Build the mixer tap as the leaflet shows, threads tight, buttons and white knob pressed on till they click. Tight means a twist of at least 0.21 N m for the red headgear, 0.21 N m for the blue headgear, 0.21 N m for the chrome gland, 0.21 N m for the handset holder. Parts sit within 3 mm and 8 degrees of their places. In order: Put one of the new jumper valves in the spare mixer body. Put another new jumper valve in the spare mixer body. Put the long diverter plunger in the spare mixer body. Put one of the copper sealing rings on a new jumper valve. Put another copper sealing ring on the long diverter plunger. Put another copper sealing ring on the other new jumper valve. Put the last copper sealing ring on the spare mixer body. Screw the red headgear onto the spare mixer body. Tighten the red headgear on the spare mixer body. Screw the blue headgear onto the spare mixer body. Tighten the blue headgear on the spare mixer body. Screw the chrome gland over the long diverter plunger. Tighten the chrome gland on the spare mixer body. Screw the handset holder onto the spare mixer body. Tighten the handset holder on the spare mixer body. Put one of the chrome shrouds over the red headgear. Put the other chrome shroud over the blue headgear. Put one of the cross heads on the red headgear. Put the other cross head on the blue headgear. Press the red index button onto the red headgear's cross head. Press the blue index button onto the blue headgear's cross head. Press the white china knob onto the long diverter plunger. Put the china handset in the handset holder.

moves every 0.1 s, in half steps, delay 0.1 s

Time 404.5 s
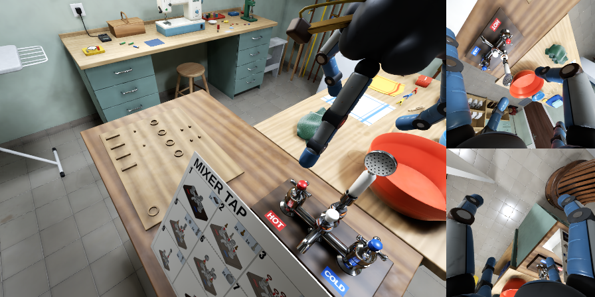C546 R569562157500600500459500591196t500390679i609500679m500609679r391500679e503498237 L554545320530592523437501578089t500554679i646500657m500446679r356500660e440486351

hold
hold
hold
hold
hold
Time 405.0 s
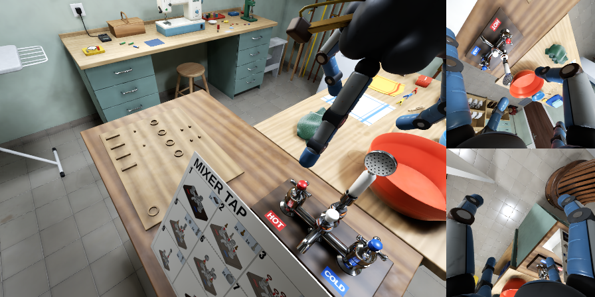C546 R569562157500600500459500591196t500390679i609500679m500609679r391500679e503498237 L554544320530592523437501578089t500554679i646500657m500446679r356500660e440486351

hold
hold
hold
hold
hold
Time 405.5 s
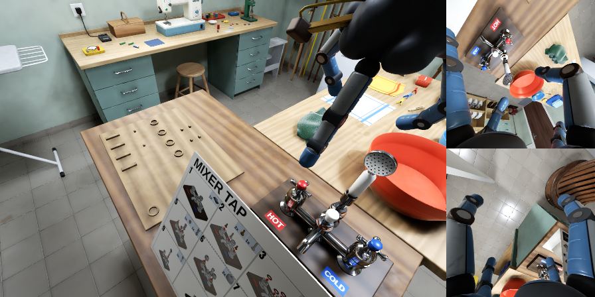C546 R569562157500600500459500591196t500390679i609500679m500609679r391500679e503498237 L554544320530592523437501578089t500554679i646500657m500446679r356500660e440486351

done
